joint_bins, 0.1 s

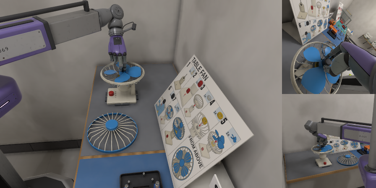R joints -61 91 182 -32 -112 118, 437 483 175, 0 -1 -100, 43 -90 1, 21, tips 14 29 122, 24 64 123, 6 64 122, -8 29 64, -17 31 57. Torso joints 709. Camera 718 -220 596, -21 77 -61, 96 27 1

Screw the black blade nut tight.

126 128 114 122 146 100 59 128 128 128 128 128 128 128 128 128 127 128 127 128 127 127 128
